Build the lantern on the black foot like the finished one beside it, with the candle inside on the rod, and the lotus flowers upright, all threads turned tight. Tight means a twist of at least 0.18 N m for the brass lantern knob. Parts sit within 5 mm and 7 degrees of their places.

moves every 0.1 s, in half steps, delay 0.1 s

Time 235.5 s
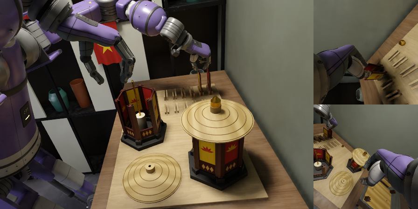C533 R467547357500600500598500518034t515522624i521572625m504571625r488572622e424515280 L532601469501593537400500502008t515470625i515437625m506457574r490460566e445529485

L535524537
L518518517
L508512504
hold
hold
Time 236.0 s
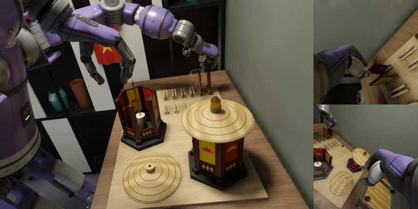C533 R467548357500600500598500518034t515522624i521572625m504571625r488572622e424515280 L540607478500593537400500500008t515470625i515437625m506457574r490460566e449535481

hold
L500500500
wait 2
L499512498t499494499i500504500
L499524498
L499526498t500494500i500504500
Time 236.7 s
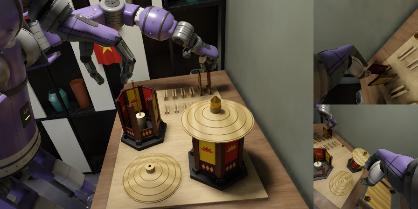C533 R467548357500600500598500518034t515522624i521572625m504571625r488572622e424515280 L540609478500593537400500500004t515467624i515438625m506457574r490460566e449536481

L500516500t500496500i500504500
L500508500t500497500i500504500
Lt500496500i500504500
Lt500496500i500505500
Lt501500500i500501500
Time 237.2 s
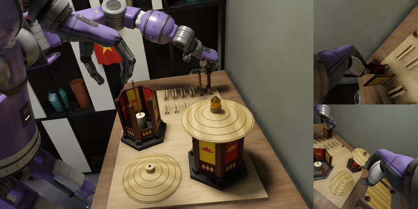C533 R467548357500600500598500518034t515522624i521572625m504571625r488572622e424515280 L540612477500593537400500500000t515461625i516444626m506457574r490460566e449538480

Lt501496498i501505498m500500499
Lt501493497i501508497m500500497r500500497
L501494502i501507497
L500484500t500492498i501507498m500500497r500500497
L500466500500502500500m500500497r500500497
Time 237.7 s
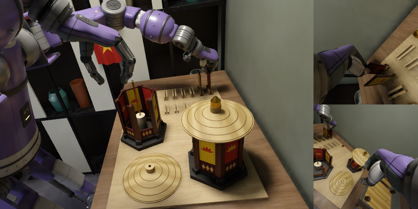C533 R467548357500600500598500518034t515522624i521572625m504571625r488572622e424515280 L540610478500593537400500500000t515461624i516445625m506457571r490460563e449537480

L499450498500506500500m500500497
L493432492500512500500m500500497r500500497e483458518
L486422482498520501500e476450524
L474426458498526501500t501493498i501508497m500500497r500499497
L463434438497530499500
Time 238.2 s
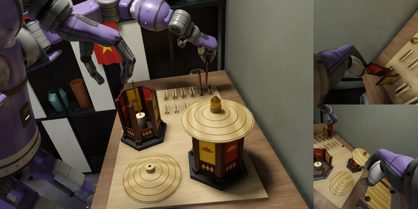C533 R467548357500600500598500518034t515522624i521572625m504571625r488572622e424515280 L538594473505593536401500514000t514460624i516445626m506457567r490460559e444527486

L454440422497532499500
L449446414498532501500m500499498r500499499
L448448410498532501500e476470512
Re502504499 L448448410496532501500e480468511
L446448410496532501500e481468506
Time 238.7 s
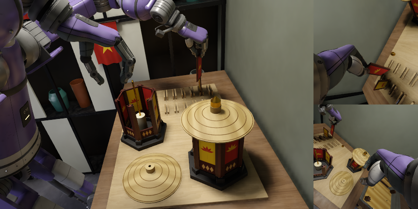C533 R467548357500600500598500518034t515522624i521572625m504571625r488572622e424515280 L526580454515593532408502539000t514461624i516445625m506455564r490458557e438521491

L444456413497532503500e486474502
L444450413496532501500
L437458415496532501500
L429472422498530501500
L419478425498532501500
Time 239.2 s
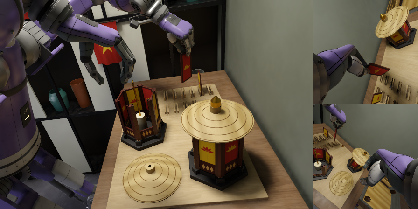C533 R467548357500600500598500518034t515522624i521572625m504571625r488572622e424516280 L511568431523594525423503564000t514461624i516445625m506455564r490458557e434514492

L414484429497532503500e485486507
L413484432497532503500e488484502
L410486430497532503500e491484499
L413488432496530501500e496488495
L416490435496530501500t502492497m500500499r500499499e499486492
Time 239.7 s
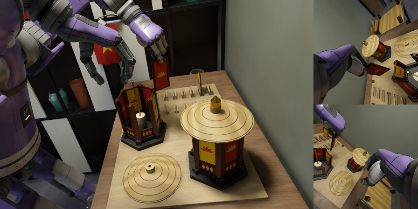C533 R467548357500600500598500518034t515522624i521572625m504571625r488572622e424516280 L488564412528595515444503583000t514461624i516445625m506455564r490458557e431510493

L421494439499528503500
L440500452499522503500
L460508469499514503500
L481510485
L494508496
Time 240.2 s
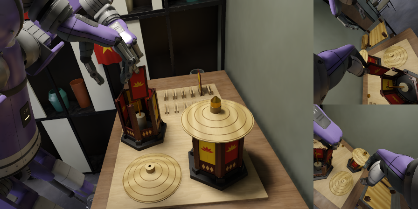C533 R467548357500600500598500518034t515522624i521572625m504571625r488572622e424516280 L472564400530595509461504592000t515461624i516445625m506455564r490457556e432508490

L500506500498502501500
hold
L500500500500500500500
hold
hold
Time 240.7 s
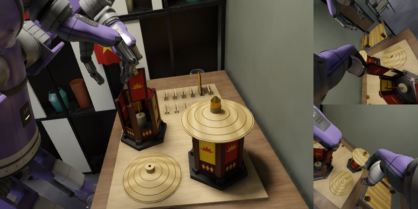C533 R467548357500600500598500518034t515522624i521572625m504571625r488572622e424516280 L472565399530595508462504592000t515461624i516445625m506455564r490457556e432508490

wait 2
L500502500500498500500
L500504500500496500500
L500508500
L502508499
L503508501
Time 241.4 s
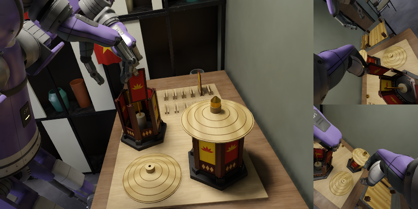C533 R467548357500600500598500518034t515522624i521572625m504571625r488572622e424516280 L472565399530595509460504592000t515461624i516445625m506455564r490457556e433508490

L505510503
L503510501
L500510500
hold
hold
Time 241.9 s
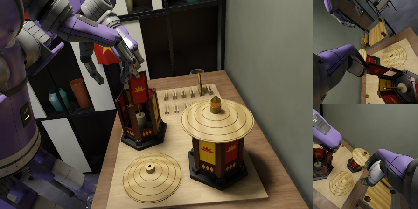C533 R467548357500600500598500518034t515522624i521572625m504571625r488572622e424516280 L472568400529595509460504592000t515461624i516445625m506455564r490457556e434510490

hold
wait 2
L498506501501500497500
L494514500500500494500
L489530499499500492500
L490546501499500490500e510522499
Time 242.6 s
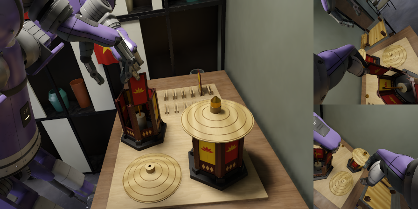C533 R467548357500600500598500518034t515522624i521572625m504571625r488572622e424516280 L472569400531595509460505592000t515461624i516445625m506455564r490457556e434510490

L492566501
L496580499499500496500
L499584498
L500576500
L500552500
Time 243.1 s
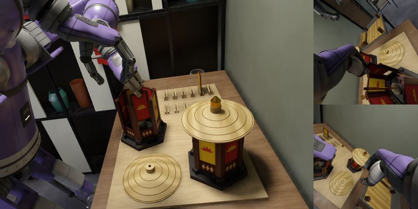C533 R467548357500600500598500518034t515522624i521572625m504571625r488572622e424516280 L470589400536593508460507592000t515461624i516445625m506455564r490457556e440524490

L500530500
hold
hold
hold
Lt501496499i500504499
Lt501500500i500501500
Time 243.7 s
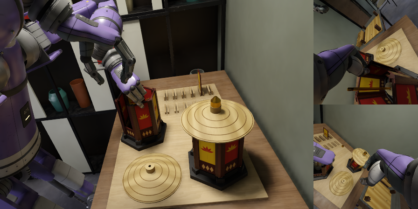C533 R467548357500600500598500518034t515522624i521572625m504571625r488572622e424516280 L470594400536593508460507592000t515461624i516445625m506455564r490457556e441528490

Lt500501500i500499500
Lt500502500i500499500
Lt500502500i500498500
Lt500503500i500497500
Lt500505500i499494500m500500502r500501504
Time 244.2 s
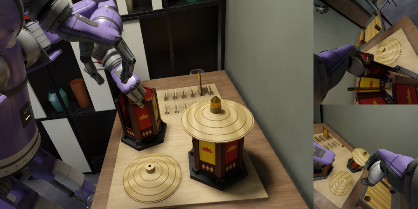C533 R467548357500600500598500518034t515522624i521572625m504571625r488572622e424516280 L470594400536593508460507592000t515463624i516444626m506455564r490457556e441528490

Lt500505500m500503504r500501505
Lm500501507r500501505
Lm500500504r500501505
Lm500500503r500501505
Lm500500502r500501504
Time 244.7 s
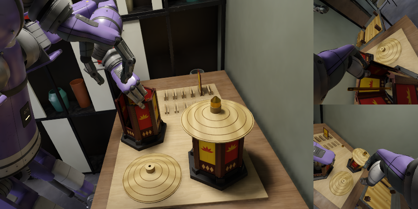C533 R467548357500600500598500518034t515522624i521572625m504571625r488572622e424516280 L470594400536593508460507592006t515468624i515437626m506457569r490459562e441528490

Lm500500502
Lm500500502
L500496500m500500502
L500486500m500500502e497478497
L501466502502496499500m500499502e496466493
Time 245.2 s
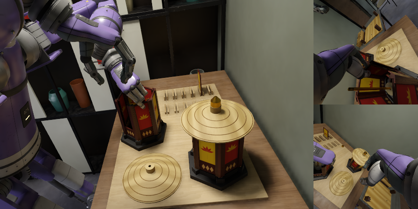C533 R467548357500600500598500518034t515522624i521572625m504571625r488572622e424516280 L470593400536593508460507592006t515469624i515437626m507457572r490460566e441527490

L503442503502488499500e492458496
Re499502498 L511438515501480502500e484458503
L527442531501474502500
L541470554503470501500
L554490571503468501500
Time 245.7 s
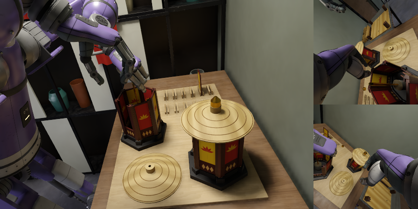C533 R467548356500600500598500518034t515522624i521572625m504571625r488572622e424516280 L475580406533593516444506583007t515469624i515437626m507456574r490460566e436517491

L564506582503468501500
L566512586503468501500e475514527
L566514586502468499500e478508522
L568512587502466499500e483510518
L565514584503468501500
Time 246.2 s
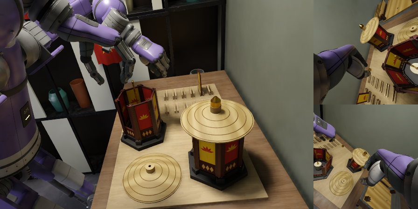C533 R467548357500600500598500518034t515522624i521572625m504571625r488572622e424516280 L491582426527593525425504565007t515469624i515437626m507456574r490460566e431520497

L566520586503466501500
L565528584503466501500
L564534580503468501500
L563538578503468501500e516512491
L562542581503468501500e519514488
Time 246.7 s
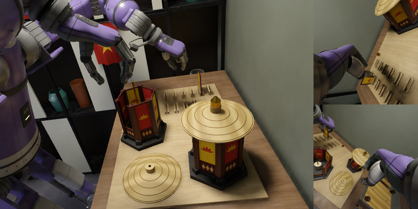C533 R467548357500600500598500518034t515522624i521572625m504571625r488572622e424516280 L508589449516593533408502540007t515469624i515437626m507456574r490460566e430525499

L562542581502466499500e524518484
L562544581502468499500e527520481
L561542577500470500500
L558542574501470502500
L548538558501476502500
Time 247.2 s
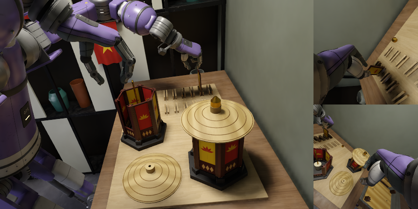C533 R467548357500600500598500518034t515522624i521572625m504571625r488572622e424516280 L524600470504593537401500511007t515469624i515437626m507456574r490460566e437529495

L534534540502484499500
L520526523501490497500
L507514508
L502506499
L499502498500500500500
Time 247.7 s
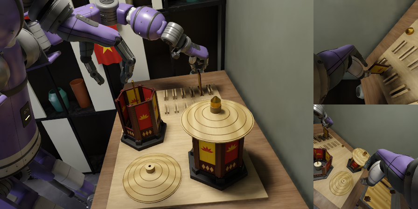C533 R467548357500600500598500518034t515522624i521572625m504571625r488572622e424516280 L530607478500593538400500500007t515469624i515437626m507456574r490460566e442534490

hold
L500500500
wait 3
L499512498t500495500i501506500
L499522498
L499522498i501507500
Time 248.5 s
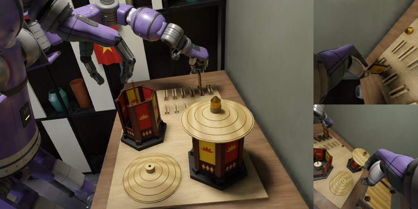C533 R467548357500600500598500518034t515522624i521572625m504571625r488572622e424516280 L530609478499593538400499500004t515467624i516440626m507456574r490460566e442535490

L502516499t500496500i500507500
Lt500496500i500506499
L500504500t500496500i501505499
Lt501497499i501505499
L498500501t501492497i501509497m500500497r500500498
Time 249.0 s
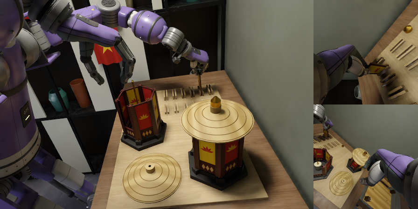C533 R467548357500600500598500518034t515522624i521572625m504571625r488572622e424516280 L530611477500593538400500500000t515463625i516446626m507456574r490460566e443537489

L500494500r500500497
L500486500t501490497i502510497m500500497
L500470500499502498500m500500497r500500497e492482507
L500456500499506498500m500500497r500500497e487472511
L499442498500514500500m500500497
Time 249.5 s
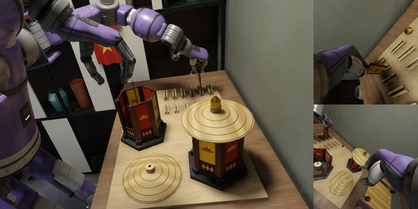C533 R467548357500600500598500518034t515522624i521572625m504571625r488572622e424516280 L530607478501593537400501501000t515463625i517448626m507456570r490460562e442535490

L497436490499522503500m500500497r500500497
L495434478498530501500
L490446463498536501500m500500497r500499498
L485456446497538499500
L485462433497538499500e489478506
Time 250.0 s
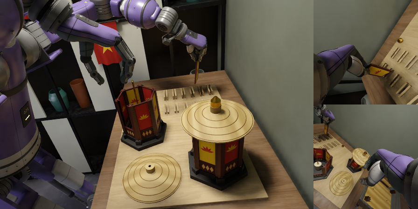C533 R467548357500600500598500518034t515522624i521572625m504571625r488572622e424516280 L529592472510593535403500526000t514463625i517448626m507456565r490459558e437528494

L483466428498538501500t502491497m500499498r500499499
L484466423498538501500
L482470424498538501500
L483468428498538501500
L483468428498538501500
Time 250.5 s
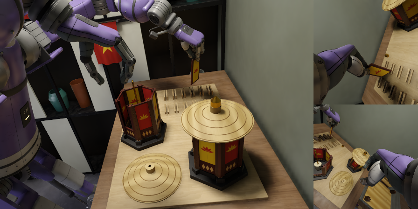C533 R467548357500600500598500518034t515522624i521572625m504571625r488572622e424516280 L524583452521593529418501557000t515463624i517448626m507455563r490458557e435524495

L485468427498538501500e508486491
L484468425498538501500e511486488
L484468425498538501500e512490486
L483470428499538503500e516494484
L483468428499538503500t503490497i501508497r500499499e517496482
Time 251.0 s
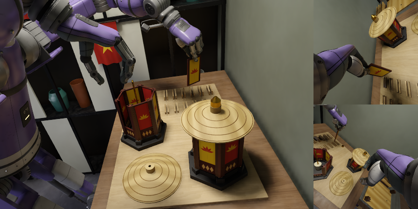C533 R467548357500600500598500518034t515522624i521572625m504571625r488572622e424515280 L520575432529594519442502582000t515463624i517448626m507455563r490458557e437521492

L478470433498536501500e516498484
L472474440498538501500e511500490
L456478449498538501500e503502497
L443482462499538503500i500506498e496506508
L430486472499538503500e485508519
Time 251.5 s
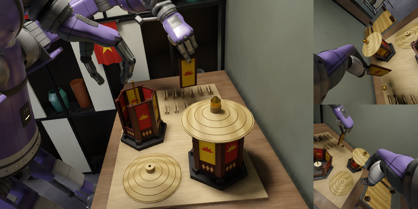C533 R467548356500600500598500518034t515522624i521572625m504571625r488572622e424516280 L512567416533594507473502596000t515464625i517449625m507455563r490457556e440521489

L424492478499538503500e482510523
L420492482499538503500e480508523
L420494482499538503500e483510520
L420494482499538503500e485508518
L422494479499538503500
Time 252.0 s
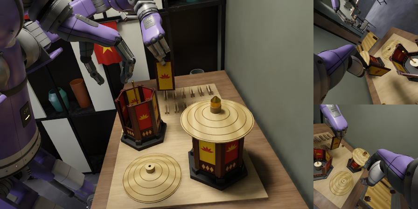C533 R467548357500600500598500518034t515522624i521572625m504571625r488572622e424516280 L490565410532594494511503599000t515464625i517449625m507455563r490457556e435523495

L420492480499538503500
L422494481499538504500
L422492481499538504500
L424492478499538503500e500498500
L426494480501536502500
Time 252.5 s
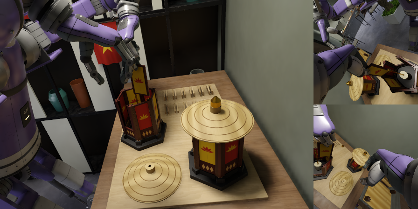C533 R467548357500600500598500518034t515522624i521572625m504571625r488572622e424516280 L470563405527595484541504591000t515464625i517449625m507455563r490457556e434525496

L433498482501532502500
L451506486501524502500
L470510493501516502500
L484512497
L495508497
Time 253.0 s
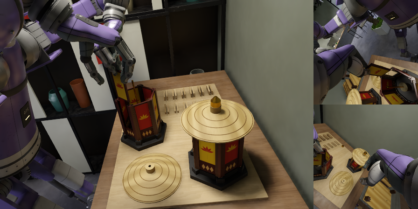C533 R467548357500600500598500518034t515522624i521572625m504571625r488572622e424516280 L457564401522595479561504579000t515464625i517449625m507455563r490457556e435526495

L500504500
hold
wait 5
L497502499500498500500
L497504497
L497504497500498500500
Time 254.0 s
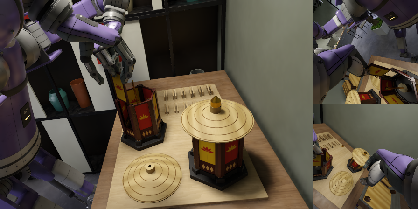C533 R467548357500600500598500518034t515522624i521572625m504571625r488572622e424516280 L456565401522595479560504580000t515464625i517449626m507455563r490457556e435526495

L499506498
L502508499
L504510499
L503510497
L499508498
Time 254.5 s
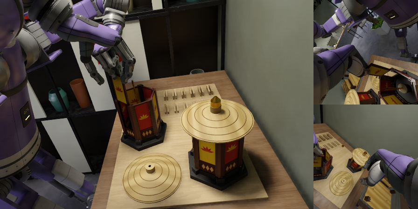C533 R467548357500600500598500518034t515522624i521572625m504571625r488572622e424516280 L457566400522595479559504580000t515464625i517449626m507455563r490457556e435527495

hold
L500502500
hold
hold
hold
L497504503497500499500
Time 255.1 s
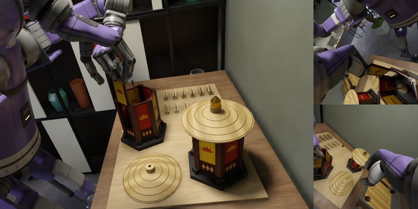C533 R467548357500600500598500518034t515522624i521572625m504571625r488572622e424516280 L457568400522595479559504580000t515464625i517449626m507455563r490457556e436527495

L496512506494498496500
L495530510492498494500e480516521
L493548511492500494500e481522519
L496568508e488530514
L499578503497500499500e497534505
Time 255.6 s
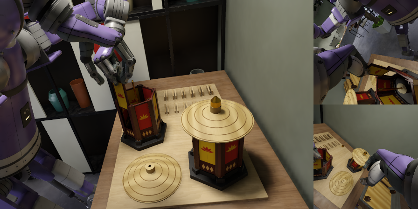C533 R467548357500600500598500518034t515522624i521572625m504571625r488572622e424516280 L456574401525593474559506581000t515464625i517449626m507455563r490457556e432531499

L500582500e503534501
L500576500
L500552500
L500528500
L498512501
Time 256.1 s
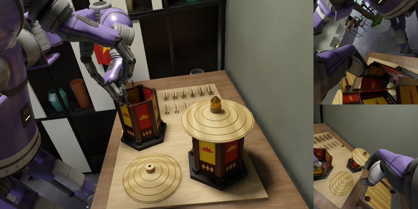C533 R467548357500600500598500518034t515522624i521572625m504571625r488572622e424516280 L456593402526593473559507580000t515464625i517449626m507455563r490457556e432540499

hold
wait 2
Lt501494498i500503499
Lt499500500i500499500
Lt500501500
Lt501501500i500498501
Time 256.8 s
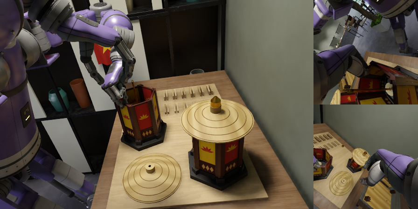C533 R467548357500600500598500518034t515522624i521572625m504571625r488572622e424516280 L455594402526593473559507580000t515465625i517449626m507455563r490457556e432540499

Lt501501500i500497501
Lt500502500i499495501
Lt500508499i497484500m500501504r500501503
Lt500506499i498489499m500502507r500502506
Lt500502500i499493499m500502508r500503507
